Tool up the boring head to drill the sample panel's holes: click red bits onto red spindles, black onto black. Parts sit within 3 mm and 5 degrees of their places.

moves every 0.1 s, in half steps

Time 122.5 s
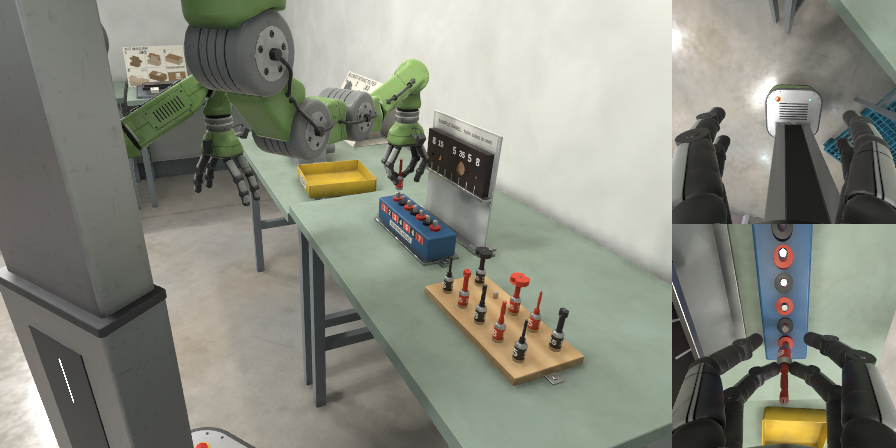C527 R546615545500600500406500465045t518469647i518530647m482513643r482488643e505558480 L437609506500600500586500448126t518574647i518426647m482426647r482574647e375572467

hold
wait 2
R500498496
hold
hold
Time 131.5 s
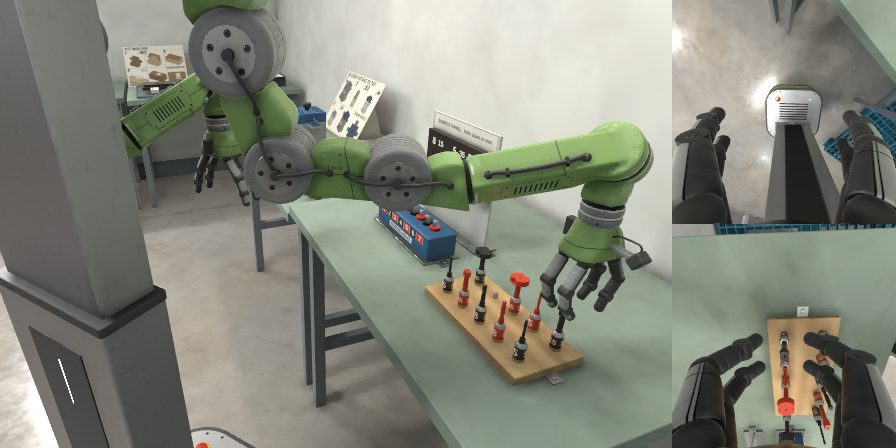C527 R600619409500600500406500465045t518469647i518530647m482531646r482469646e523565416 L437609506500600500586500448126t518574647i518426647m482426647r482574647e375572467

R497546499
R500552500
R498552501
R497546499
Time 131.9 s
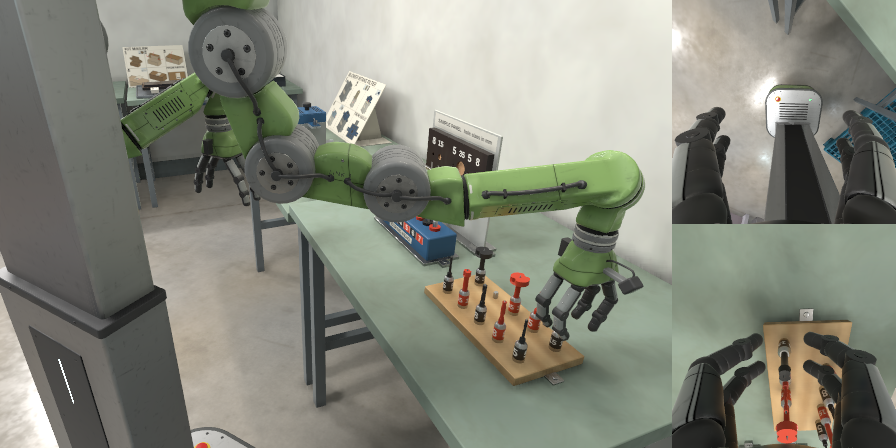C527 R600629409500600500406500465045t518469647i518530647m482531646r482469646e523569416 L437609506500600500586500448126t518574647i518426647m482426647r482574647e375572467

R497534499
R497522499
R497508499
hold
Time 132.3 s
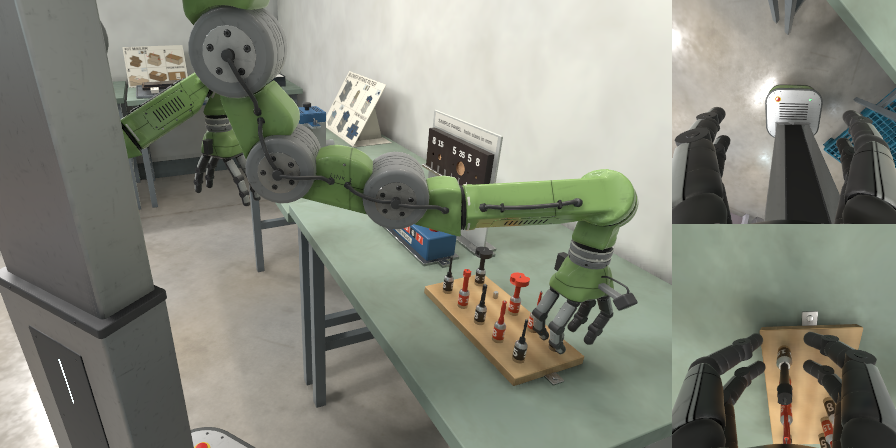C527 R600636409500600500406500465045t518469647i518530647m482531646r482469646e523572416 L437609506500600500586500448126t518574647i518426647m482426647r482574647e375572467

R497498499
hold
Rm500490500r500510500
Rm500489499r500512499
Rm500484496r500516496
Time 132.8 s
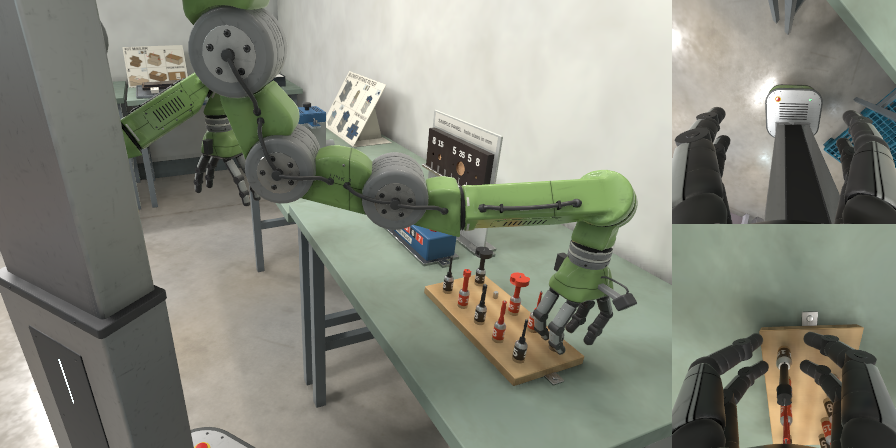C527 R600636409500600500406500465045t518469647i518530647m482524646r482475646e523572416 L437609506500600500586500448126t518574647i518426647m482426647r482574647e375572467

Rm500485495r500515495
Rm500485494r500515494
Rm500486494r500514494
Rm500486493r500514493
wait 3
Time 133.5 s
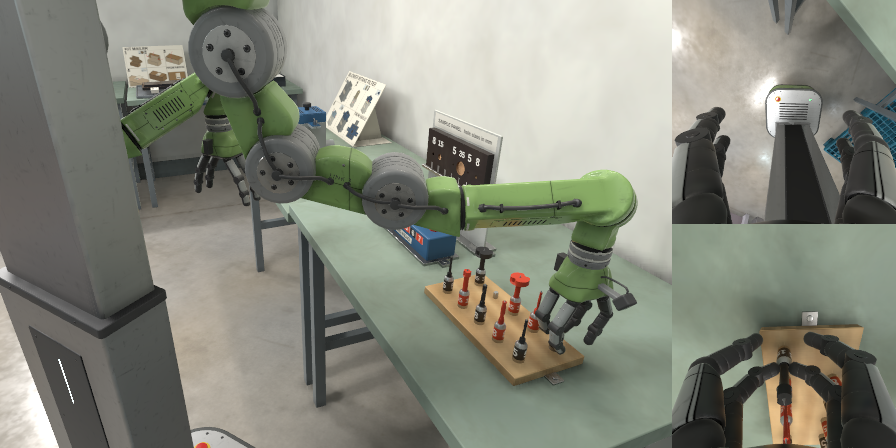C527 R600636409500600500406500465045t518469647i518530647m482512642r482487642e523572416 L437609506500600500586500448126t518574647i518426647m482426647r482574647e375572467

R497480499
R497462499
R497440499
R496426502
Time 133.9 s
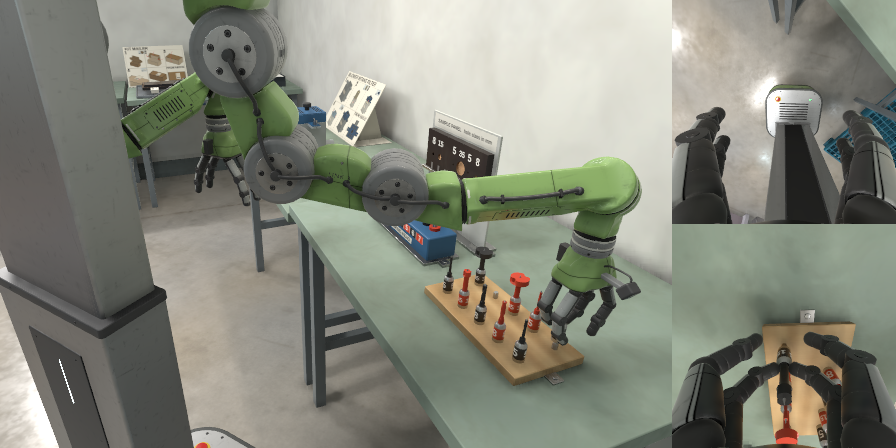C527 R600631409500600500406500465045t518469647i518530647m482513642r482487642e522570416 L437609506500600500586500448126t518574647i518426647m482426647r482574647e375572467

R494408510
R487404524
R476426552
R464456582
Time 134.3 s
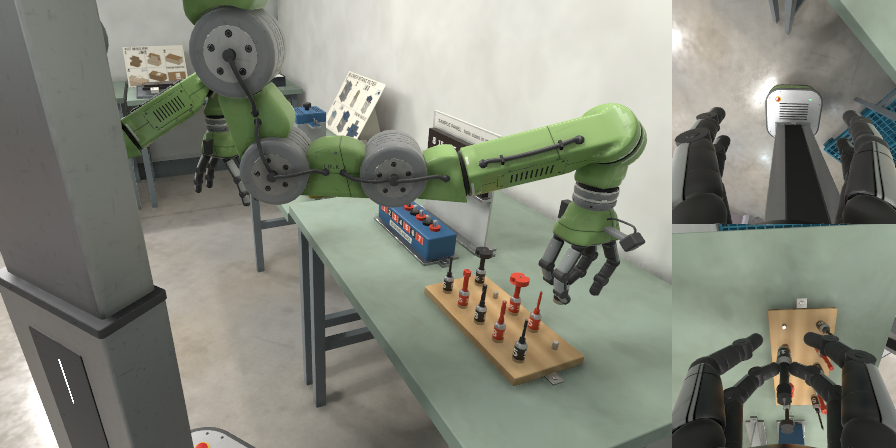C527 R597612414501600500406501465045t518469647i518530647m482512642r482487642e521563418 L437609506500600500586500448126t518574647i518426647m482426647r482574647e375572467

R457480599
R454494602
R454500602
R456500602
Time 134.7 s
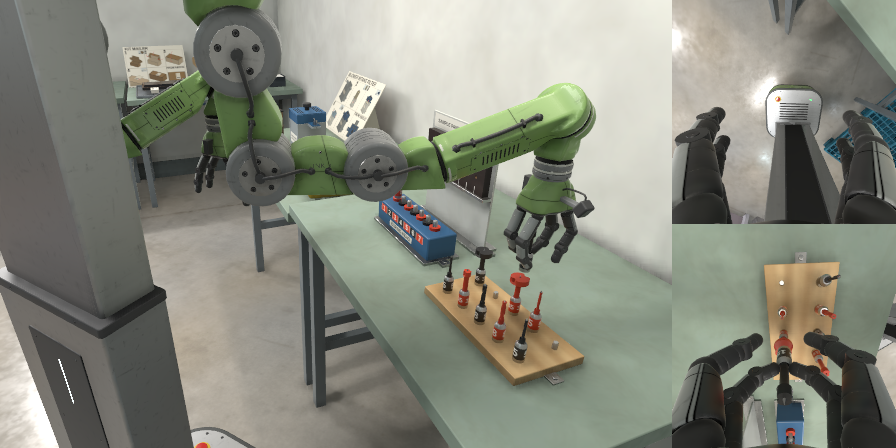C527 R589610436501600499406500465045t518469647i518530647m482512642r482487642e514565427 L437609506500600500586500448126t518574647i518426647m482426647r482574647e375572467

R454498602
R453500601
R453500601
R455500600
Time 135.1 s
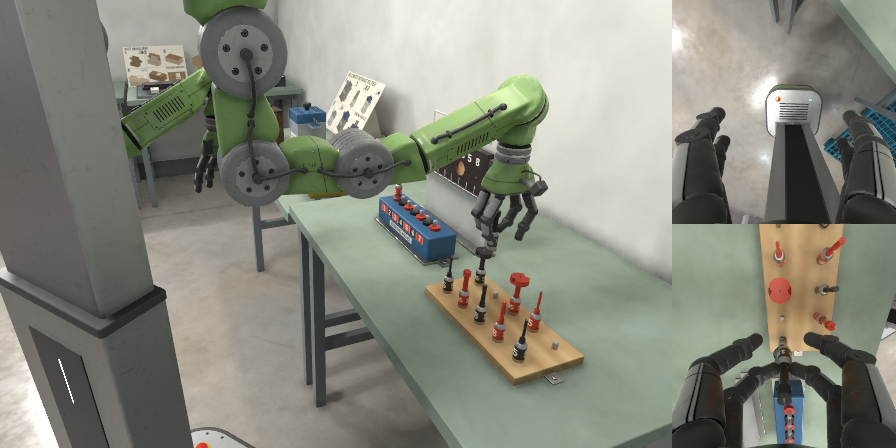C527 R580610457500600499406500465045t518469647i518530647m482512642r482487642e509567435 L437609506500600500586500448126t518574647i518426647m482426647r482574647e375572467

R455498600
R455498600
R455498600
R455498600
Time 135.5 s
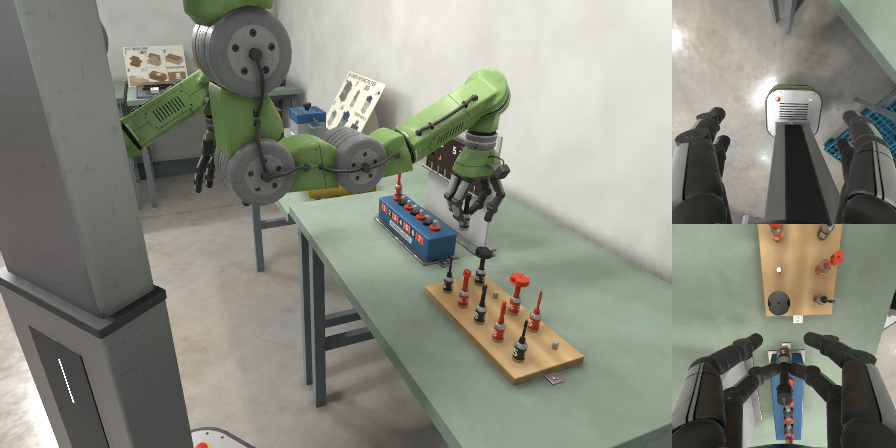C527 R571611479500600499406500465045t518469647i518530647m482512642r482487642e506568443 L437609506500600500586500448126t518574647i518426647m482426647r482574647e375572467

R455498600
R455500600
R455500600
R454498598
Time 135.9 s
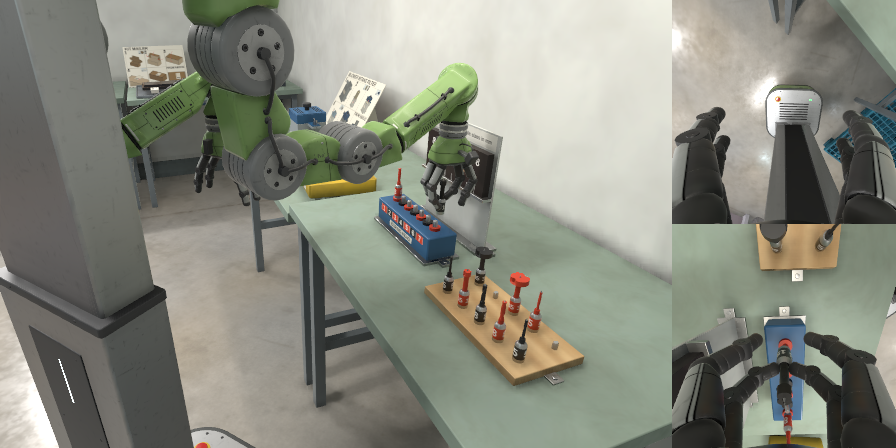C527 R563611501500600499406500465045t518469647i518530647m482512642r482487642e506568453 L437609506500600500586500448126t518574647i518426647m482426647r482574647e375572467

R456498597
R457498599
R458500596
R460502591
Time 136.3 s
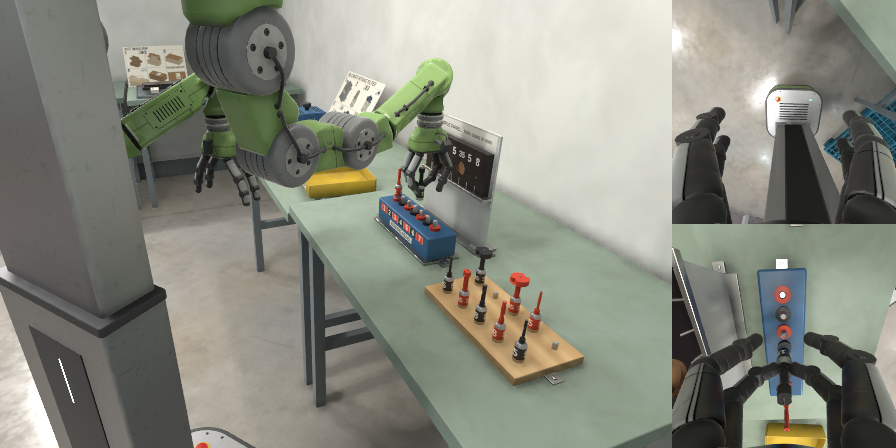C527 R554611522500600499406500465045t518469647i518530647m482512642r482487642e505566465 L437609506500600500586500448126t518574647i518426647m482426647r482574647e375572467

R464506577
R473510562
R482512540
R489510523
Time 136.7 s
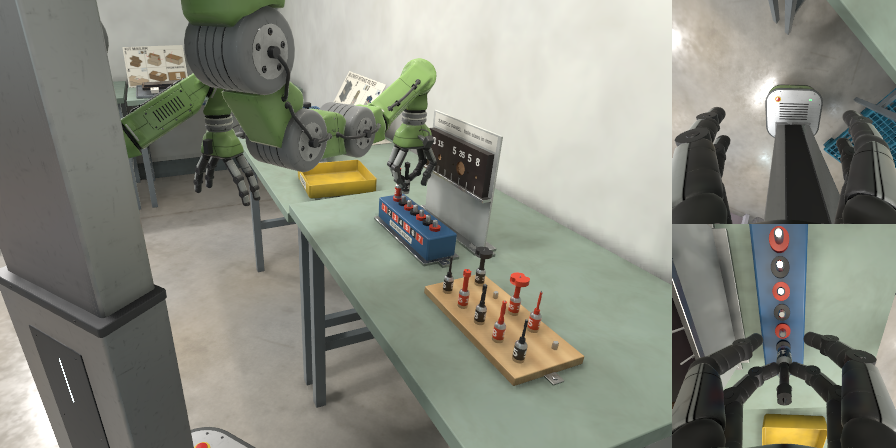C527 R548614536500600499406500465045t518469647i518530647m482512642r482487642e505564474 L437610506500600500586500448126t518574647i518426647m482426647r482574647e375572467

R494504510
Re499480503
R499498498
hold
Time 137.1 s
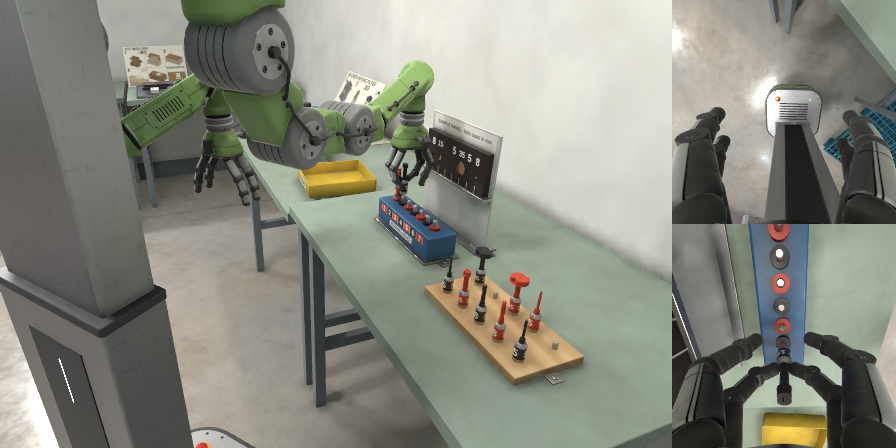C527 R548615538500600500406500465045t518469647i518530647m482512642r482487642e504563475 L437609506500600500586500448126t518574647i518426647m482426647r482574647e375572467

hold
R501504497
R501508497
R501512497
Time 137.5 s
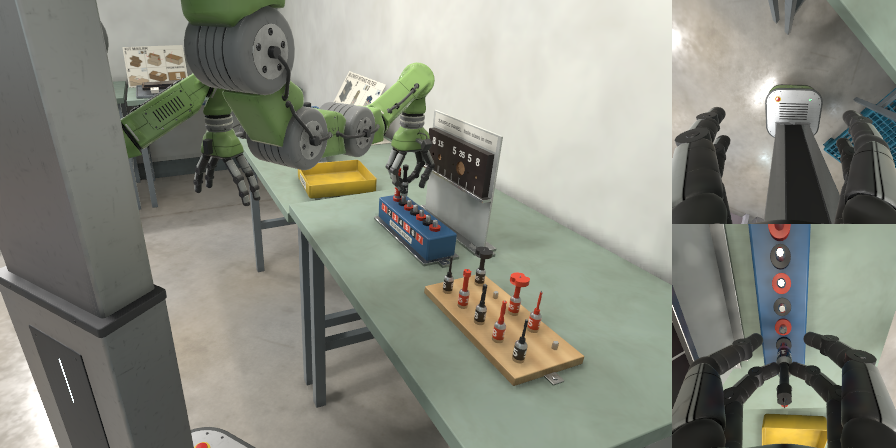C527 R548616538500600500406500465045t518469647i518530647m482512642r482487642e505564475 L437609506500600500586500448126t518574647i518426647m482426647r482574647e375572467

R499512498
R499514498
R497512499
R499508498
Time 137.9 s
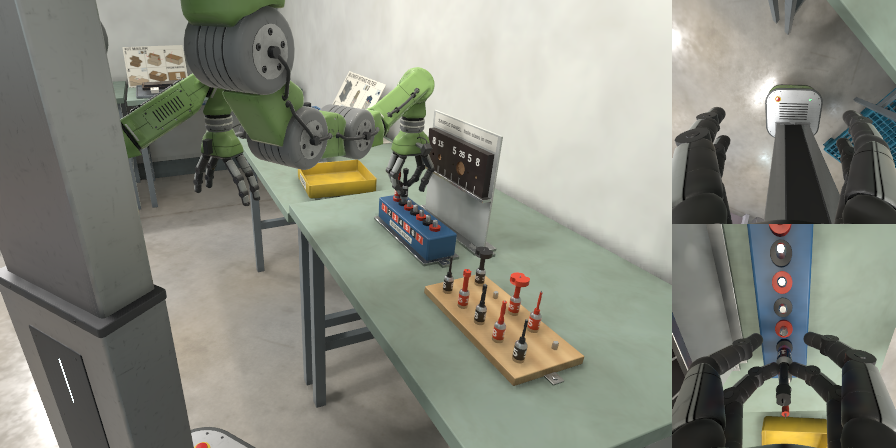C527 R548619538500600500406500465045t518469647i518530647m482512642r482487642e505565475 L437609506500600500586500448126t518574647i518426647m482426647r482574647e375572467

hold
hold
hold
R498512496
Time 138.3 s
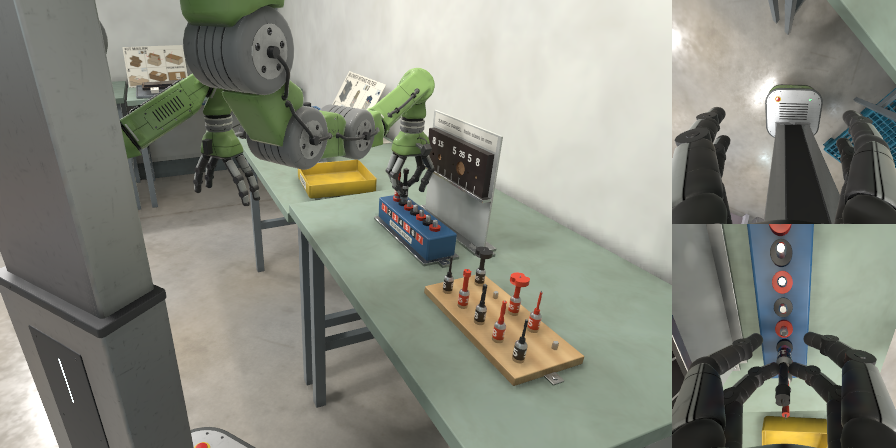C527 R548619538500600500406500465045t518469647i518530647m482512642r482487642e505565475 L437609506500600500586500448126t518574647i518426647m482426647r482574647e375572467

R498520496
R498524496
R496528497
R498532496
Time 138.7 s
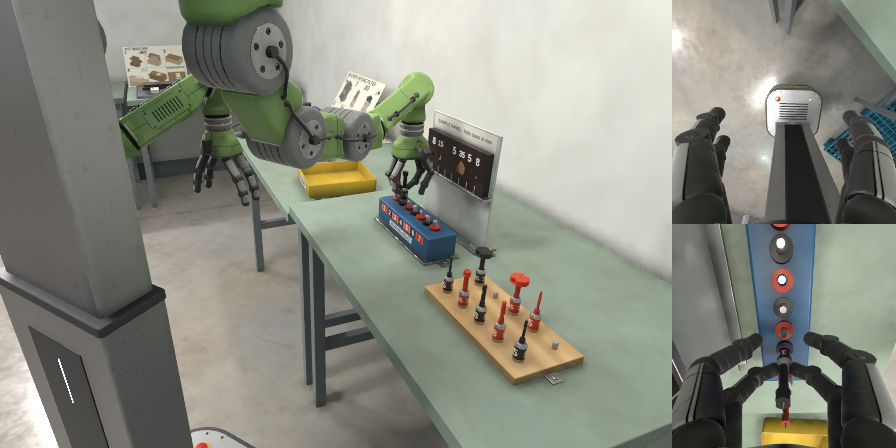C527 R548622538500600501406501465045t518469647i518530647m482513641r482487641e505566474 L436609505500600500586500448126t518574647i518426647m482426647r482574647e375572467

R498536496
R498530496
hold
R498516496
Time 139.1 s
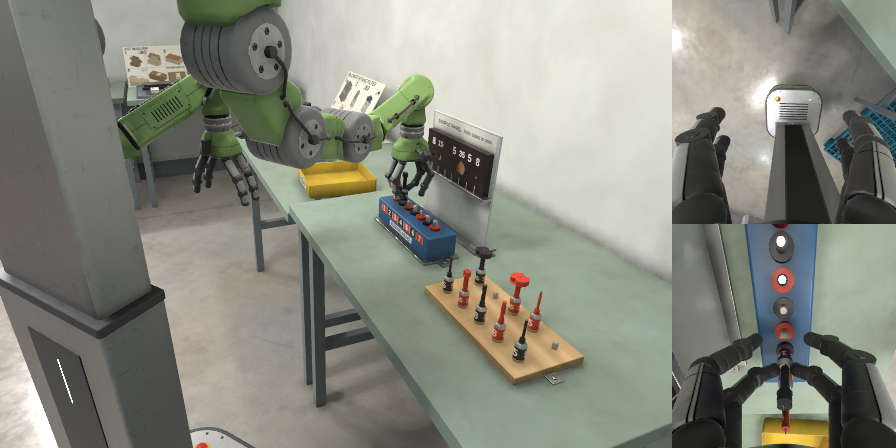C527 R548622538500600502406501465045t518469647i518530647m482514641r482487641e505567474 L436609505500600500586500448126t518574647i518426647m482426647r482574647e375572467

R498504496
R498494496
R498488496
R498488496
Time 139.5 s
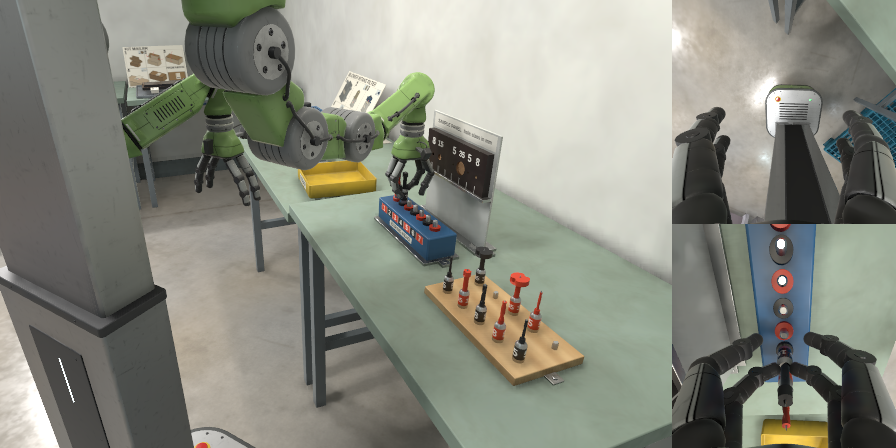C527 R548621538500600500406500465045t518469647i518530647m482513642r482488642e504567474 L437610506500600500586500448126t518574647i518426647m482426647r482574647e375572467

hold
hold
hold
Rm500506499r500494499
Rm500507498r500493498
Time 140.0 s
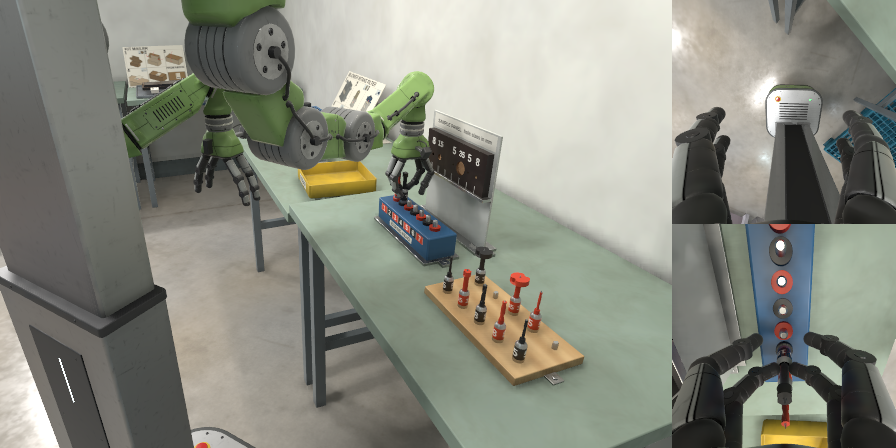C527 R548621538500600500406500465045t518469647i518530647m482513642r482487642e504566474 L437609506500600500586500448126t518574647i518426647m482426647r482574647e375572467

hold
Rm500511501r500489501
Rm500514504r500486504
R497500499m500509503r500491503
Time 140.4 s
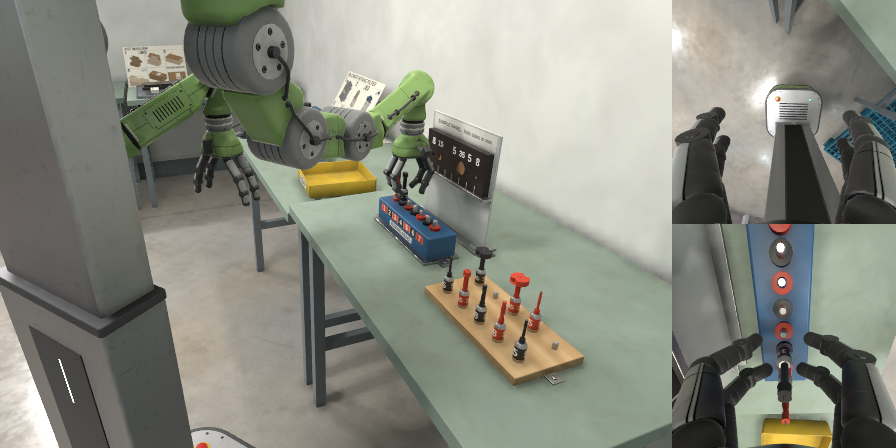C527 R548620538500600500406500465045t518469647i518530647m482524642r482476642e504566474 L437609506500600500586500448126t518574647i518426647m482426647r482574647e375572467

Rm500505503r500495503
Rm500502503r500497503
Rm500502503
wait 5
R500498496
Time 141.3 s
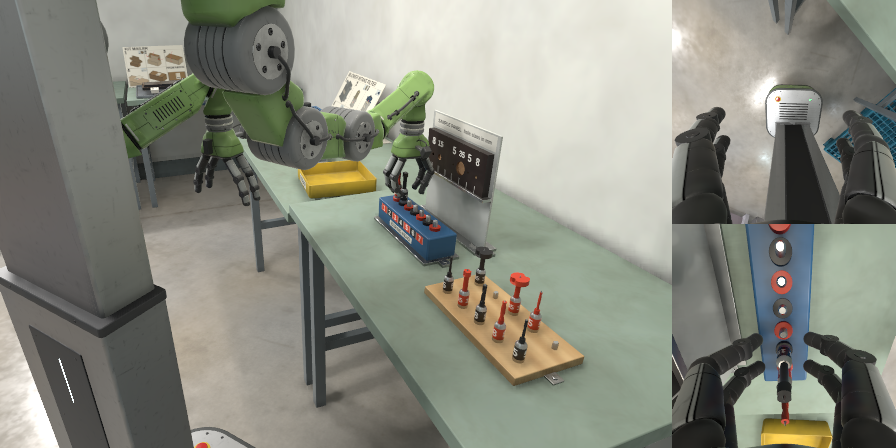C527 R548620538500600500406500465045t518469647i518530647m482531647r482469646e504566474 L437609506500600500586500448126t518574647i518426647m482426647r482574647e375572467

hold
hold
R497500499
R498500496
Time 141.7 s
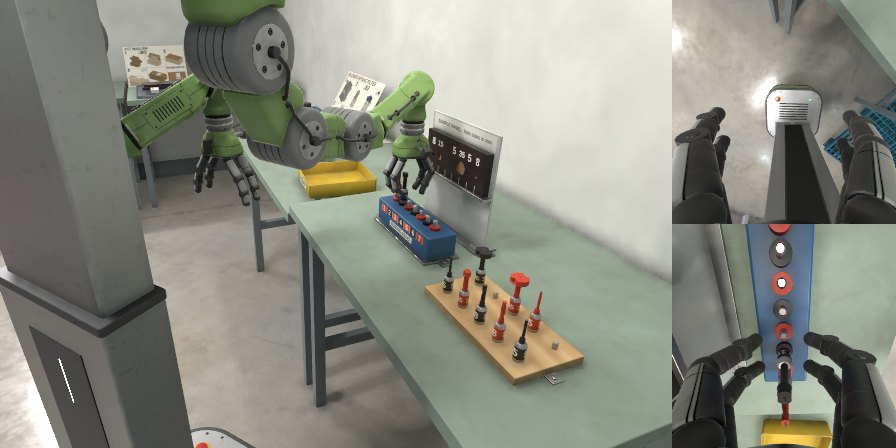C527 R548620537500600500406500465045t518469647i518530647m482531647r482469646e504566474 L437609506500600500586500448126t518574647i518426647m482426647r482574647e375572467

R505496482
R513492463
R520490441
R527488422
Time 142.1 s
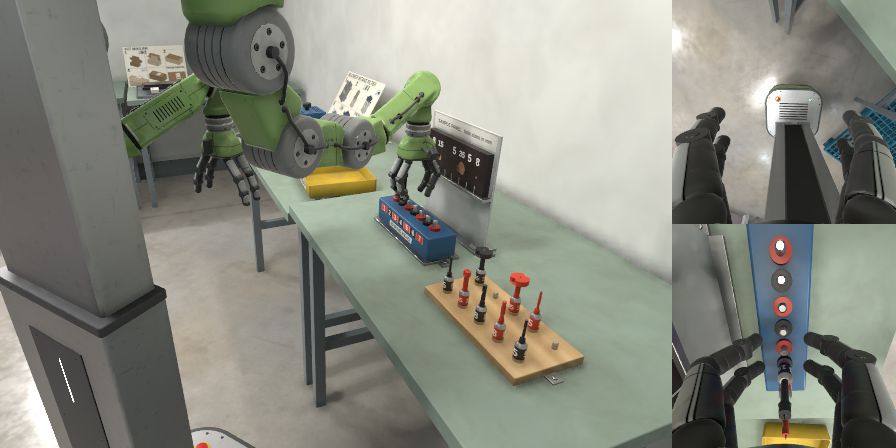C527 R551619531500600500406500465045t518469647i518530647m482531647r482469646e504568469 L437610506500600500586500448126t518574647i518426647m482426647r482574647e375572467

R528490406
R524492395
R520496390
R516500387
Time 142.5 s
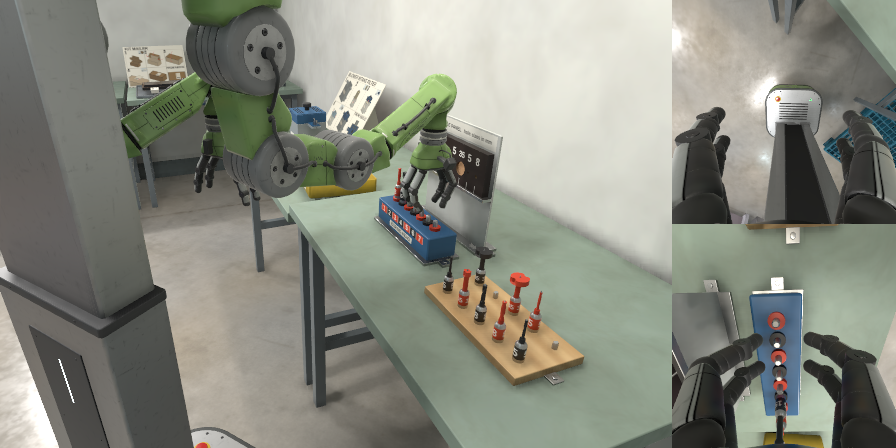C527 R556618507501600501406501465045t518469647i518530647m482531647r482469646e502573456 L437609506500600500586500448126t518574647i518426647m482426647r482574647e375572467

R514502387
R514502387
R513500385
R513500385
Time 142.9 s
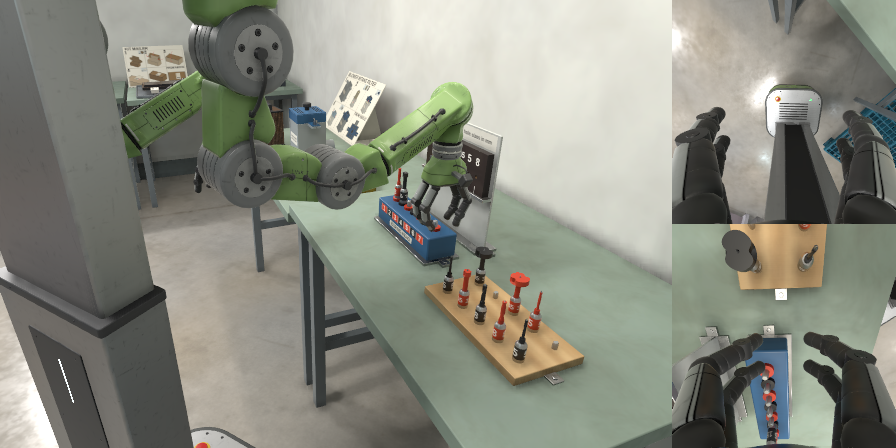C527 R559618483501600501406501465045t518469647i518530647m482531647r482469646e498576442 L437609506500600500586500448126t518574647i518426647m482426647r482574647e375572467

R514502387
R511502390
R510502402
R509500418
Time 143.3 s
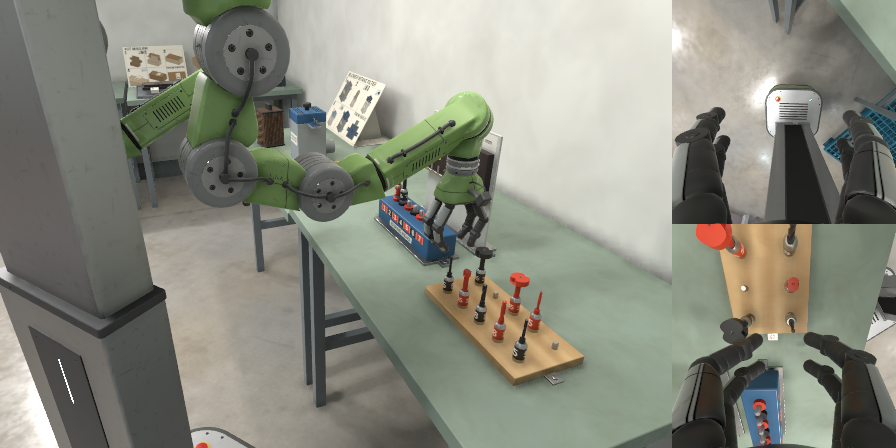C527 R561619461500600501406501465045t518469647i518530647m482531647r482469646e493577432 L437609506500600500586500448126t518574647i518426647m482426647r482574647e375572467

R508500438
R503500456
R500500478
R498500492
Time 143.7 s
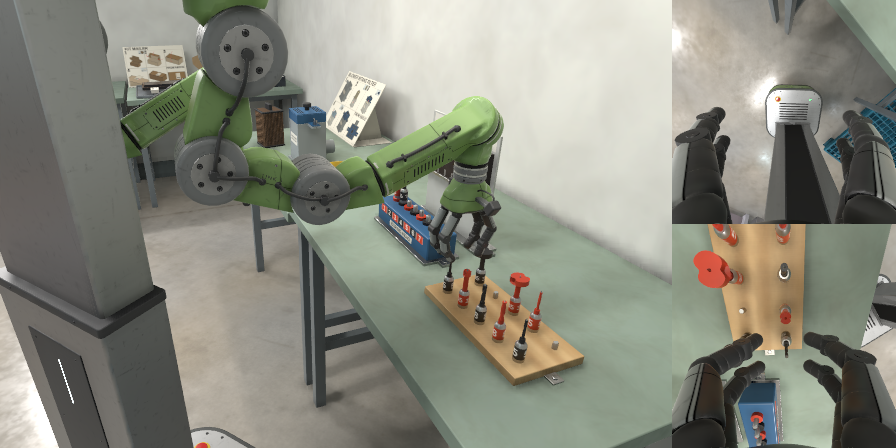C527 R562619453500600500406500465045t518469647i518530647m482531647r482469646e492577429 L437609506500600500586500448126t518574647i518426647m482426647r482574647e375572467

hold
hold
R497514499
R496530497
R495544498
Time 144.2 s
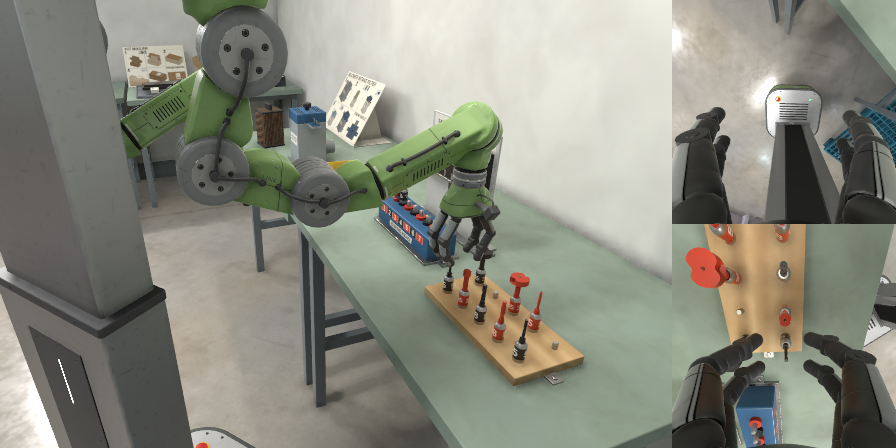C527 R562622453500600500406500465045t518469647i518530647m482531647r482469646e492578429 L437609506500600500586500448126t518574647i518426647m482426647r482574647e375572467

R495552498
R496554497
R497546499
R497534499
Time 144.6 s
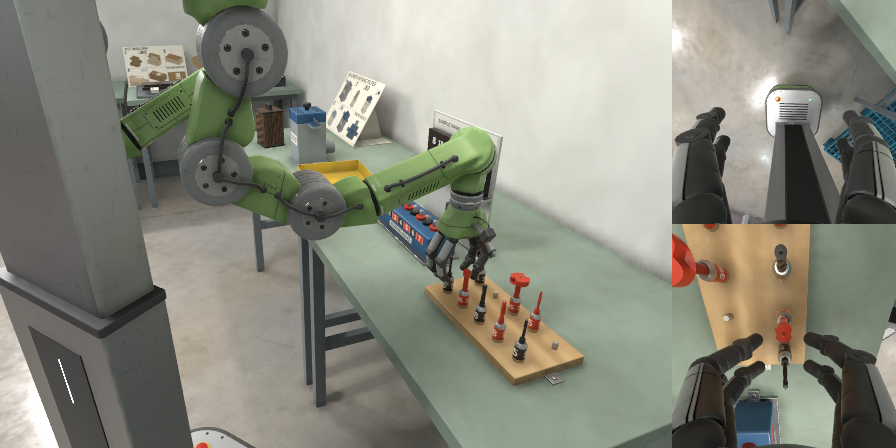C527 R562633453500600500406500465045t518469647i518530647m482531647r482469646e490584429 L437609506500600500586500448126t518574647i518426647m482426647r482574647e375572467

R497522499
R497512499
R497502499
hold
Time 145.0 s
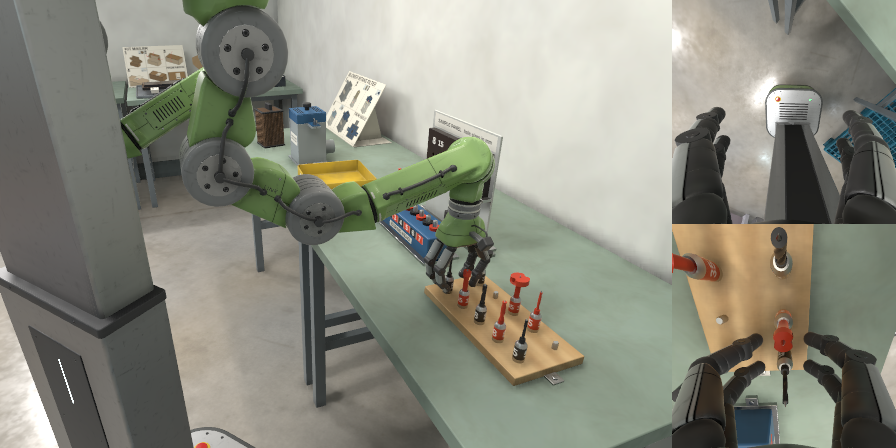C527 R562636453500600500406500465045t518469647i518530647m482531647r482469646e490586429 L437609506500600500586500448126t518574647i518426647m482426647r482574647e375572467

hold
Rm500492500r500508500
Rm500489500r500510500
Rm500484496r500516496
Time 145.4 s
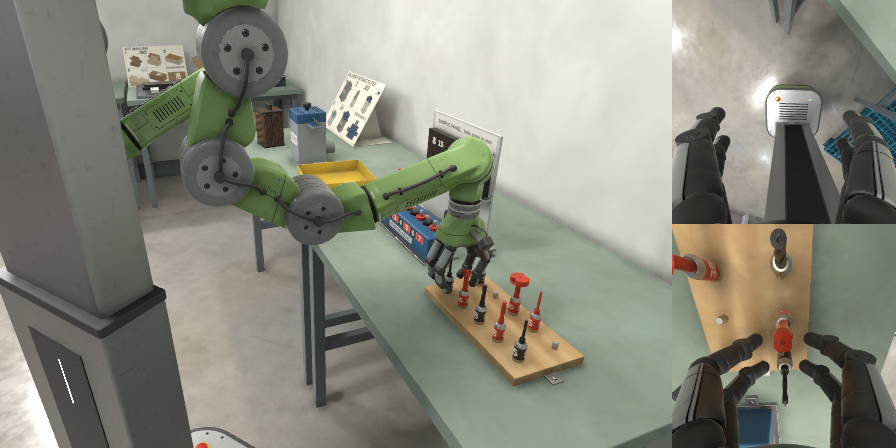C527 R562636453500600500406500465045t518469647i518530647m482526647r482474647e490586429 L437609506500600500586500448126t518574647i518426647m482426647r482574647e375572467

Rm500484495r500515495
Rm500485495r500515495
Rm500485494r500514494
Rm500486493r500514493
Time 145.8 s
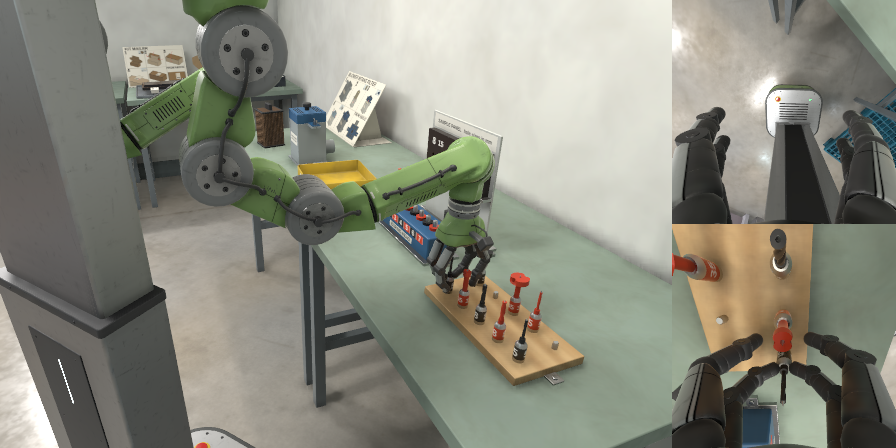C527 R562636453500600500406500465045t518469647i518530647m482513643r482487643e490586429 L437609506500600500586500448126t518574647i518426647m482426647r482574647e375572467

Rm500486493r500514493
Rm500487494
hold
hold
R499482498
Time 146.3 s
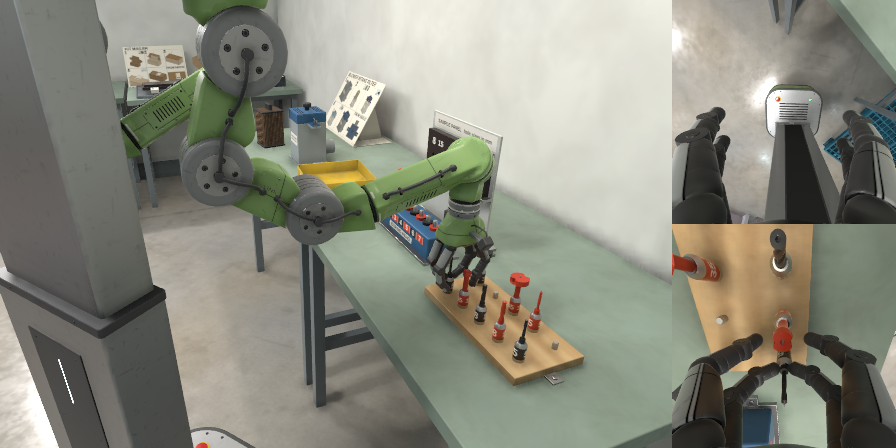C527 R562636453500600500406500465045t518469647i518530647m482512643r482487642e490586429 L437609506500600500586500448126t518574647i518426647m482426647r482574647e375572467

R499462498
R500440500
R496424502
R496408511
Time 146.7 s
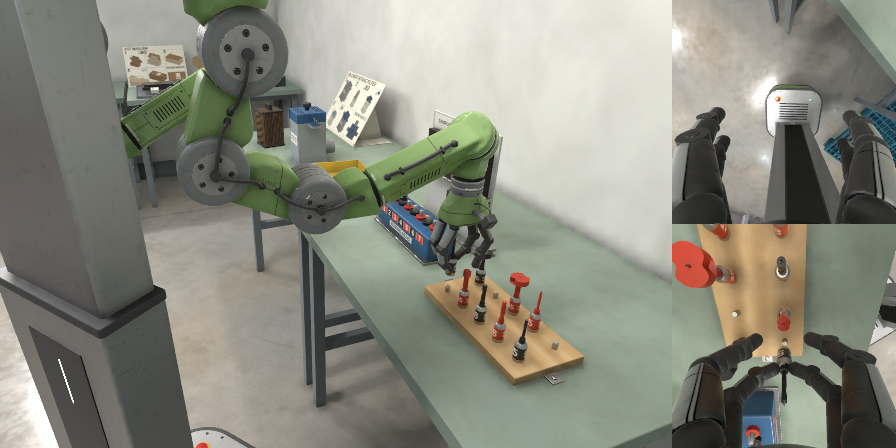C527 R562623453501600500406500465045t518469647i518530647m482512643r482487642e491581429 L437609506500600500586500448126t518574647i518426647m482426647r482574647e375572467

R495404527
R493428559
R490460589e521464534
R489484605e520478541
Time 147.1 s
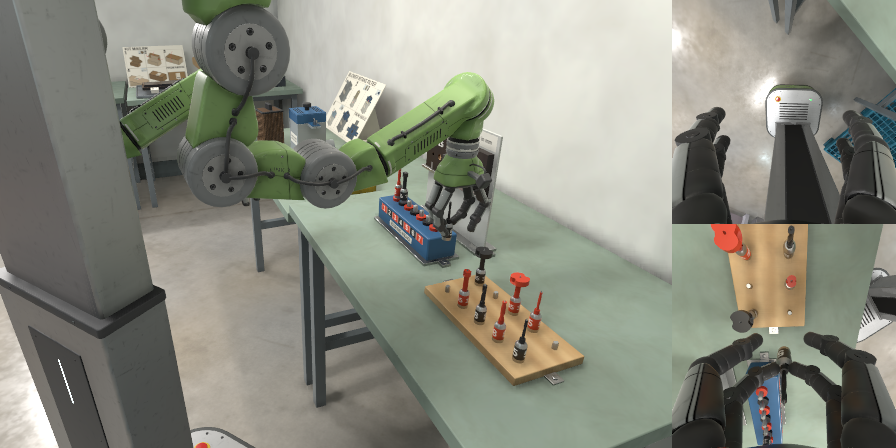C527 R560610468500600500406500465045t518469647i518530647m482512643r482487642e494571434 L437609506500600500586500448126t518574647i518426647m482426647r482574647e375572467

R487494611e520482546
R486502609e522490549
R486500609e522492554
R486500609
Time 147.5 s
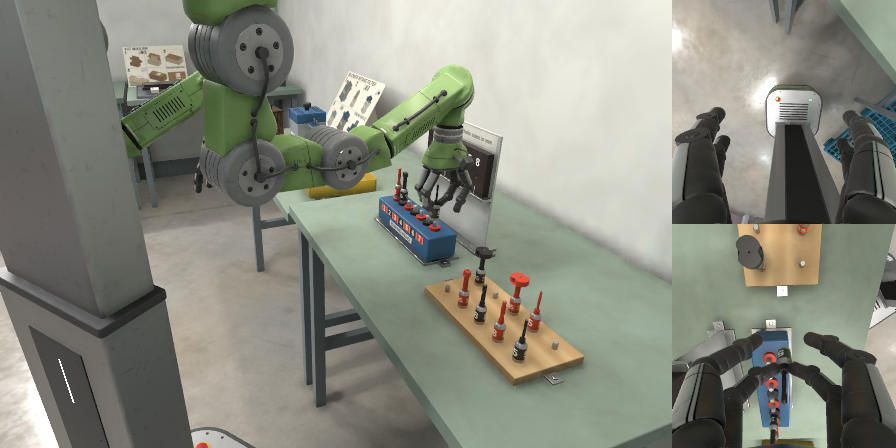C527 R559611491500600499406499465045t518469647i518530647m482512643r482487642e499568444 L437610506500600500586500448126t518574647i518426647m482426647r482574647e375572467

R486500609
R485502607
R485504603
R484508586
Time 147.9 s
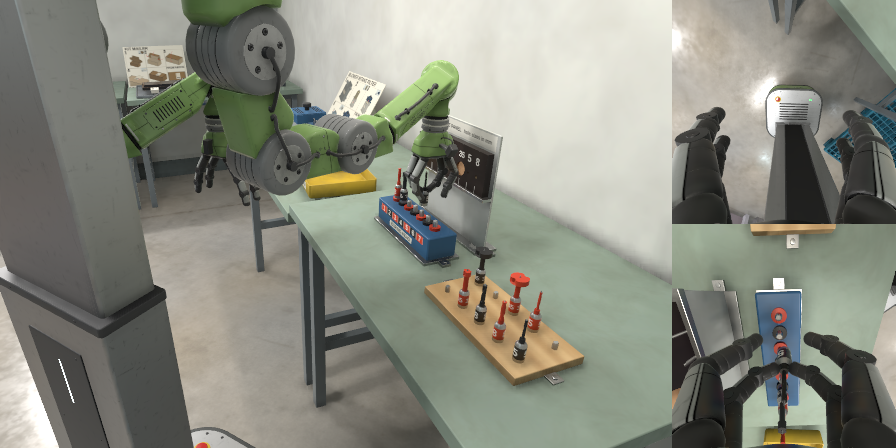C527 R556612513500600499406499465045t518469647i518530647m482512643r482487642e504566458 L437609506500600500586500448126t518574647i518426647m482426647r482574647e375572467

R483512566
R485512543
R489510528
R493504512
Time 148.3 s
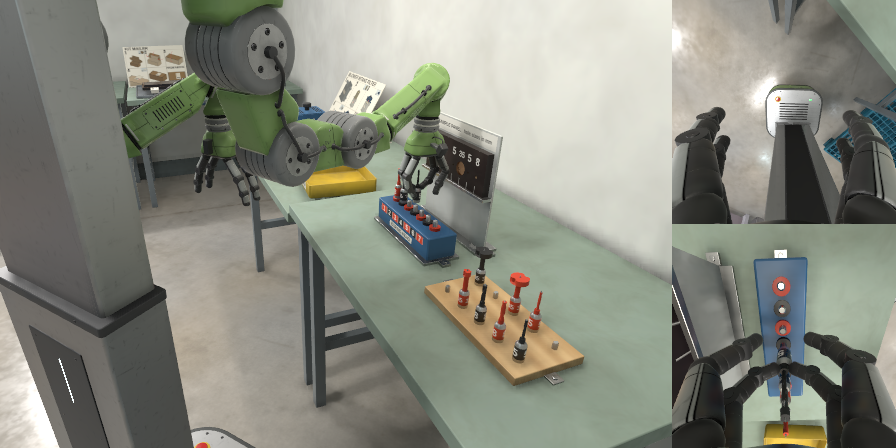C527 R554614522500600499406500465045t518469647i518530647m482512643r482487642e505566465 L437609506500600500586500448126t518574647i518426647m482426647r482574647e375572467

hold
hold
hold
R500506500
R502512499
